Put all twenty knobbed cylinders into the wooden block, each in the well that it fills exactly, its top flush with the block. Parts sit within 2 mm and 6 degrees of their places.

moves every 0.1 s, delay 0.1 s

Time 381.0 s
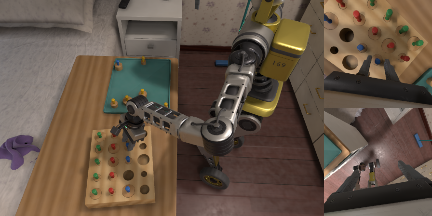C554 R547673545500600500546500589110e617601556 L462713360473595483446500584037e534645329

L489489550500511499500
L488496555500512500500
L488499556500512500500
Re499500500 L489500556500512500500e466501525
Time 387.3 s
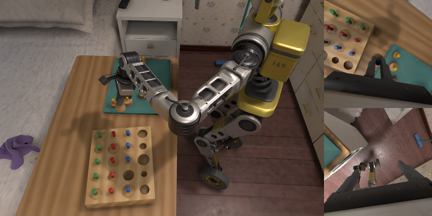C554 R548673545500600500546500589110e617601556 L453695395470595491470500595015e512645345

L511500442500488500500
L511500443500488499500
L510500444500487499500
L510500443499487500500
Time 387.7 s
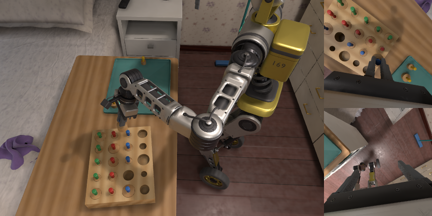C554 R548673545500600500546500589110e617601556 L457696371473595486453499588015e526646334

L511501442499487500500
L511502443500487500500
L510505444500487500500
Re500500501 L510510446500488500500e522502493
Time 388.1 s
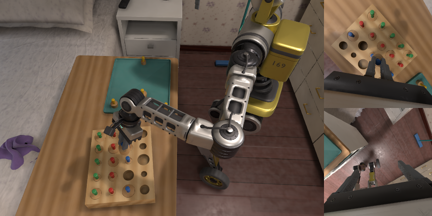C554 R548673545500600500546500589110e617601556 L461696346476595481437500578015e539646328

L508518458500491500500e516503497
L505524473500494500500e509502498
L502520487499497500500
L501511496
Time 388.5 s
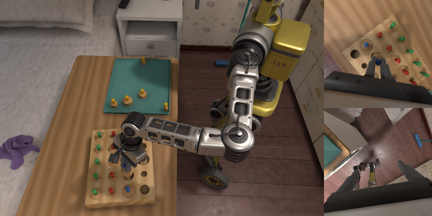C554 R548673545500600500546500589110e617601556 L464704330479595478428500570015e546646326

L500504500
hold
hold
hold
L501504501
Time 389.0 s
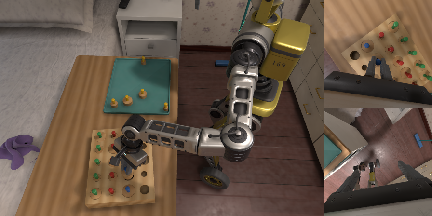C554 R548673545500600500546500589110e617601556 L464706330479595478428500569015e546646326

L501509502
L500511502499500500500
L500511501
L500515500
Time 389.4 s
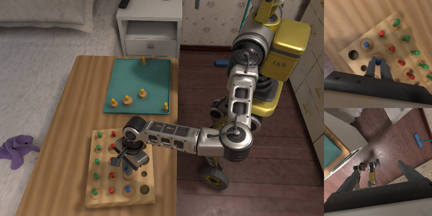C554 R548673545500600500546500589110e617601556 L464710331479595477428501569015e545646326

L500519500
L500515500
L500508500
L500503500
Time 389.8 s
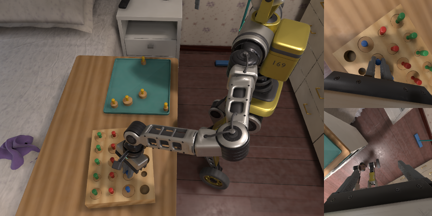C554 R547673545500600500546500589110e617601556 L464716331479595477428501569015e544646326

hold
hold
L500502500500500499522
hold
hold
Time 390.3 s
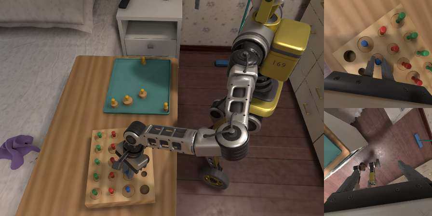C554 R548673545500600500546500589110e617601556 L464716331479595477428501569034e543646326

hold
L501492501
L502479503501501500500
L506474515501505500500
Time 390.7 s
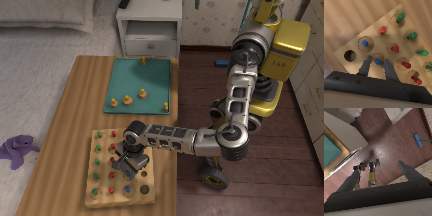C554 R547673545500600500546500589110e617601556 L465714331479595477428501569037e544646326

L514480533501510498500e509501499
L519489548501513497500e506503499
L521496552501515497500e503502499
L522499553501515497500e499500500
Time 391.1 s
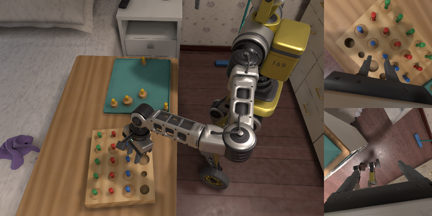C554 R548673545500600500546500589110e617601556 L471707346478596482439502579037e547646325

L522501553502515497500e494500502
L522501554502516497500e490500503
L522501554502516497500e485500504
L523501553501515496500
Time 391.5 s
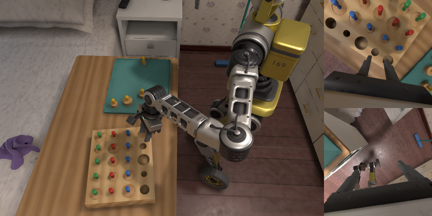C554 R547673545500600500546500589110e617601556 L480707368478597488459502591037e545646326

L523501552501515496500
L522500553502516497500
L522500553502516497500
L523502553502515497500
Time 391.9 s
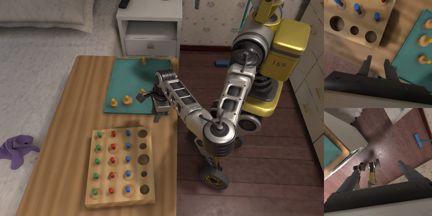C554 R548673545500600500546500589110e617601556 L490707391481598494481502598037e535646329

L522504553502515497500
L519510546501513497500
L515518535501510498500
L509520521501506499500
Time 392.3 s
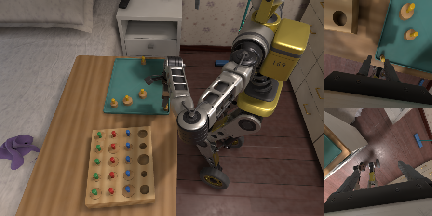C554 R548673545500600500546500589110e617601556 L499710411484599499501501600037e518647339

L504514509501503499500e491500507
L501507502
hold
hold
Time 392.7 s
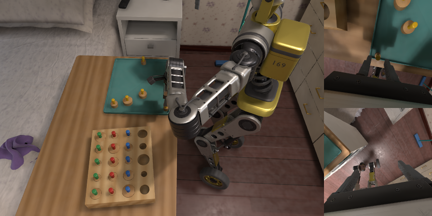C554 R548673545500600500546500589110e617601556 L500715415485599501505500600037e513648344

hold
L500512501
L500522502
L500521501
L499513500
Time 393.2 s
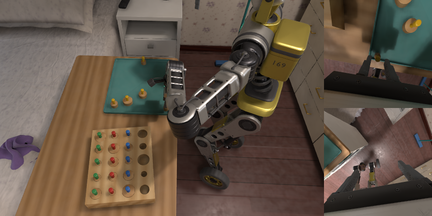C554 R548673545500600500546500589110e617601556 L501720415486599501505500600037e512649345

L500506500
hold
L500500500
hold
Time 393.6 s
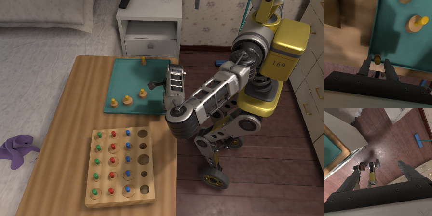C554 R548673545500600500546500589110e617601556 L500723415485599501505500600037e511650345

L500500500500500500464
hold
hold
hold
hold
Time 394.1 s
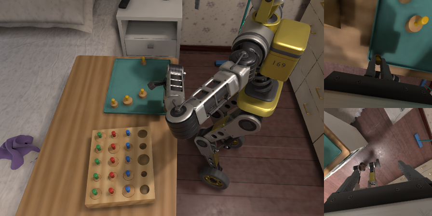C554 R548673545500600500546500589110e617601556 L500723415485599501505500600015e511650345

hold
L500485499
L499470497500499500500
L496461486500495500500
L493462472500491500500
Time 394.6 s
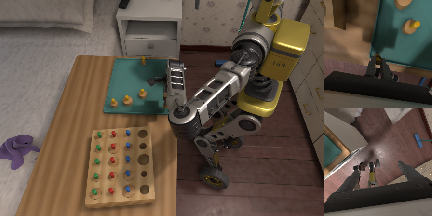C554 R548673545500600500546500589110e617601556 L500715414485599501504500600015e513649344

L490471458500487500500
L488481450500485500500
L486490446499483500500
L486495445499482500500
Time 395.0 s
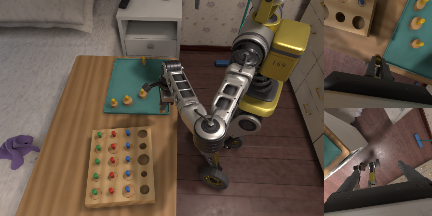C554 R548673545500600500546500589110e617601556 L496704396485599499485499599015e529646332

L486498444499482500500e542502487
L486499444500483500500e536503490
L486500445500483500500e530503493
L487500445499482500500e524501495
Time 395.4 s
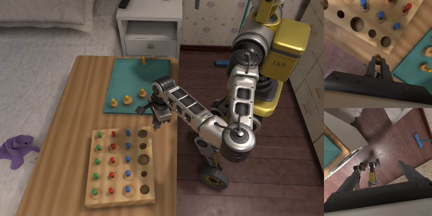C554 R548673545500600500546500589110e617601556 L489703373487599495460499592015e546646325

L487500445499482500500e518501497
L487500445500483500500e514501498
L486501445500483500500e508501499
L486503447499483500500e502501500
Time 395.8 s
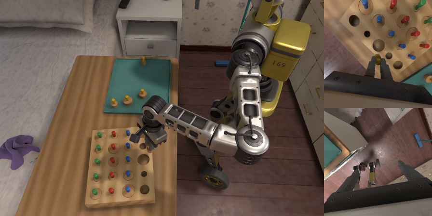C554 R548673545500600500546500589110e617601556 L484703349489599492438500578015e555647324

L489507456499486501500
L492511467499489501500
L496512482
L498508494
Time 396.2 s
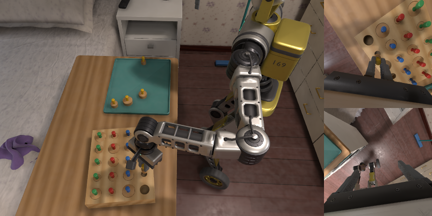C554 R548673545500600500546500589110e617601556 L480707332490599489424500565015e555647324

L499504500500500500500
hold
hold
hold
L500505501500500501500
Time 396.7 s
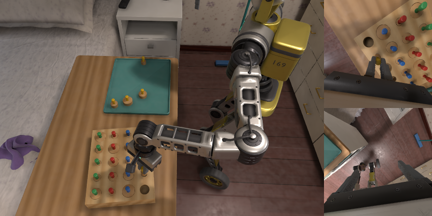C554 R548673545500600500546500589110e617601556 L479708332491599489424500565015e555647324

L500509502501500502500
L500510502
L500510501
L500511500
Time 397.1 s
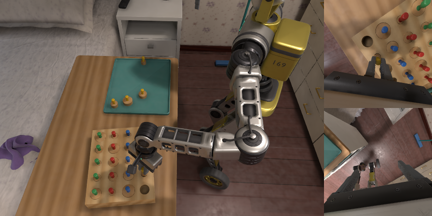C554 R548673545500600500546500589110e617601556 L479712333489599490424498565015e555647324

L500513500
L500510500
L500507500
hold
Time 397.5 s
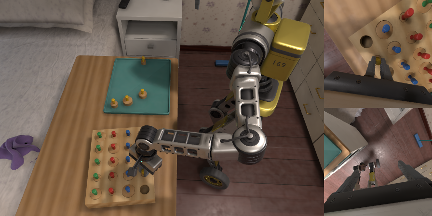C554 R548673545500600500546500589110e617601556 L479716332489599490424498565015e554647324

hold
hold
L500502500500500499522
hold
hold
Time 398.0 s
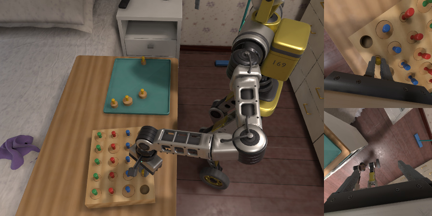C554 R548673545500600500546500589110e617601556 L479717332489599490424498565029e554647324

hold
L500492502
L499480504500501501500e503504500
L499475517500505501500
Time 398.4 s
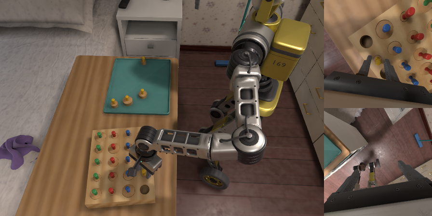C554 R548673545500600500546500589110e617601556 L479716333489599490424498565037e554646324

L497481536499511502500
L496490551498515502500
L495495556499516502500
L495497556499516502500e477502505
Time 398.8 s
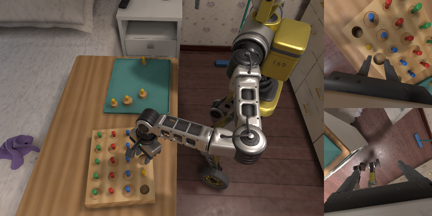C554 R548673545500600500546500589110e617601556 L478708346485598490433497575037e552647324

L495499557499517502500
L495500557499517503500
L496500557499517502500
L496500556499516502500
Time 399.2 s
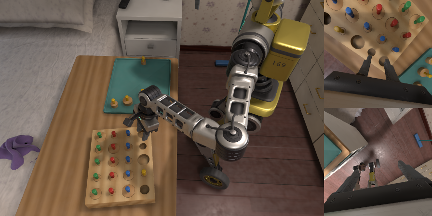C554 R548673545500600500546500589110e617601556 L476707370480598493454497589037e541647327

L496500557500516502500
L495500557500517503500
L496500557499517503500
L496500557499516502500
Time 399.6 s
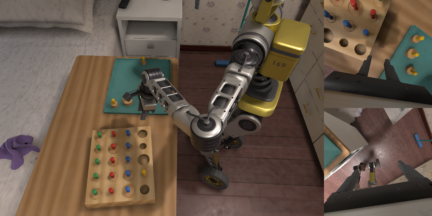C554 R548673545500600500546500589110e617601556 L474707394475597497477497597037e525646335

L496500557499516502500e460498533
L496502557499516503500e462497536
L495504556499517503500
L496510550500515502500
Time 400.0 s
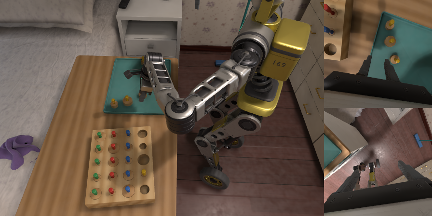C554 R547673545500600500546500589110e617601556 L473707419471596501500499600037e508645349

L497517539500511502500
L499519524500507501500
L500513510
L500507502
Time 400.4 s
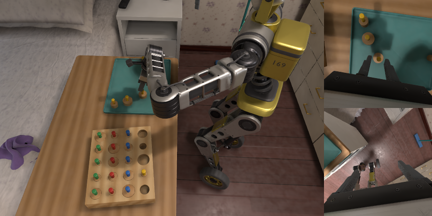C554 R547673545500600500546500589110e617601556 L472713436470595505517500598037e499648363

hold
hold
hold
L501512500
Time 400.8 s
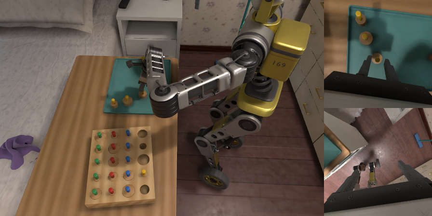C554 R547673545500600500546500589110e617601556 L472715436470595506518500598037e498649363

L501523500
L501522500
L500513500
L500506500
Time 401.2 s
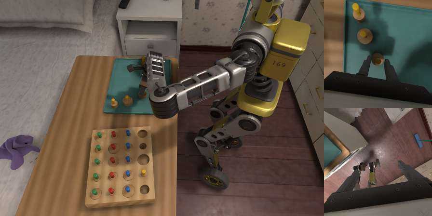C554 R547673545500600500546500589110e617601556 L472722436470595506518500598037e498651364

hold
hold
hold
L500500500500500500464
hold
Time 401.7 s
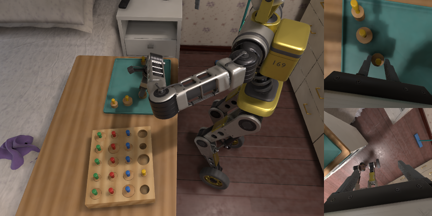C554 R548673545500600500546500589110e617601556 L472724436470595506518500598037e498652364

hold
hold
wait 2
L500485500
L500470498
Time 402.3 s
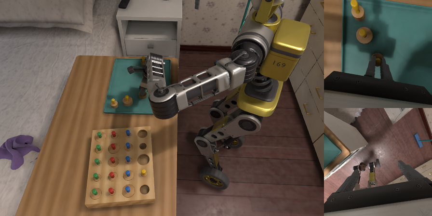C554 R548673545500600500546500589110e617601556 L472724436470595506518500598014e498652364

L501461487500496500500
L502461473500492500500
L502469459500488500500
L502480450500485500500
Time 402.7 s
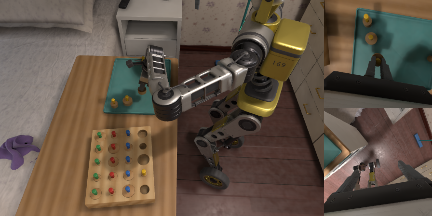C554 R547673545500600500546500589110e617601556 L472709431469595504513500599014e501647358

L502490445499483500500
L503495444499483500500
L503498444500483500500
L503500443500483500500
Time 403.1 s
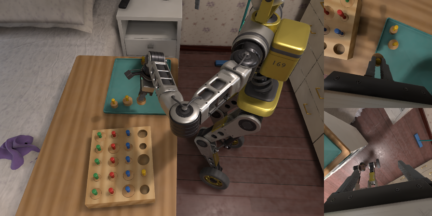C554 R547673545500600500546500589110e617601556 L473703408469595497489500599014e515646342

L503502443500483499500
L503503445499483499500
L503507455499486500500
Re500500500 L502512467499490500500e522504491
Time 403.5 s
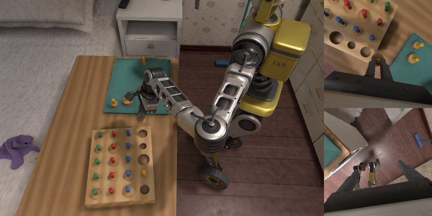C554 R548673545500600500546500589110e617601556 L475704384471595490465500594014e531646331

L501512482500494500500
L499507494
L500504499
hold
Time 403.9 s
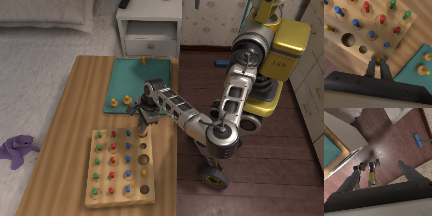C554 R547673545500600500546500589110e617601556 L475708375472595487456500590014e537647328

hold
hold
L501505501499500501500
L502510501498500501500
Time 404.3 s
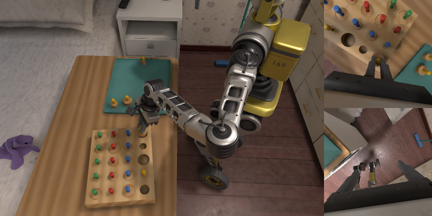C554 R548673545500600500546500589110e617601556 L475709375472595486456500590014e537647328

L502511501
L501510500
L500511500
L500512500
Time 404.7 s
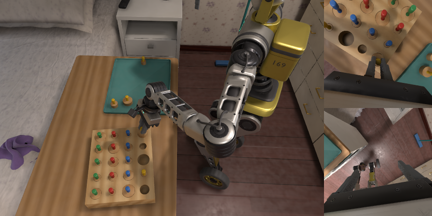C554 R548673545500600500546500589110e617601556 L476713375471595485456501590014e536647329

L500510500
L500507500
hold
hold
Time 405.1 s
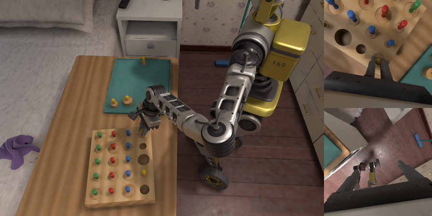C554 R548673545500600500546500589110e617601556 L475717375471595485456501590015e535647329

hold
L500502500500501500522
hold
L500502500
hold
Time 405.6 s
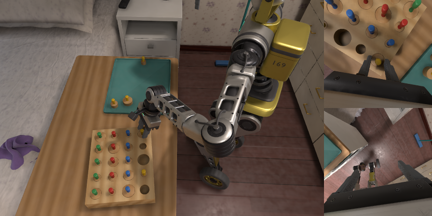C554 R547673545500600500546500589110e617601556 L475717375471595485456501590036e535647329

L500492501
L499479503
L494474515500504500500
L486480533500509499500
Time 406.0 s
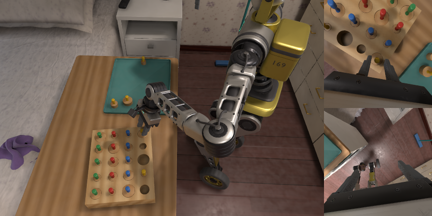C554 R548673545500600500546500589110e617601556 L475712376471595485457501590036e535646329

L479489547500513499500
L477496552501515499500
L477499552501515500500
L478499552501515500500
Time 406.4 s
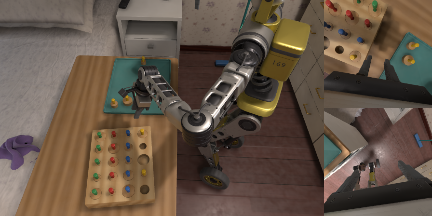C554 R547673545500600500546500589110e617601556 L467707396470595492475501597036e521646337

L478501553500515500500e463497535
L478503552500515500500e465497538
L480509546501513500500e473500534
L486518534501510500500e481505528
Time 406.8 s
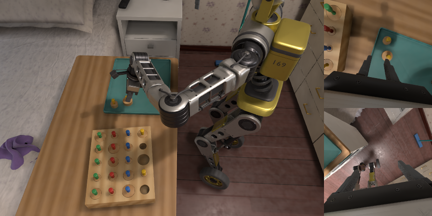C554 R548673545500600500546500589110e617600556 L457708418469595498497501600036e505645352

L491519521501506500500
L496514508
L499507501
L501503499500500501500
